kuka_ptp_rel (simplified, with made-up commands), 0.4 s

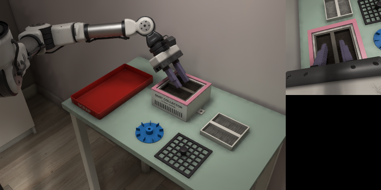R joints -58 77 89 101 73 61 45, 768 -89 94, 11 -68 -72, -99 -16 0, 32. Torso joints 618. Base. Camera 169 -662 674, 48 63 -61, 78 -63 -5

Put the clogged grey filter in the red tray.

PTP_REL {A1 -0.10, A2 -1.00, A3 1.12, A4 -0.38, A5 0.77, A6 -0.70, A7 0.83}
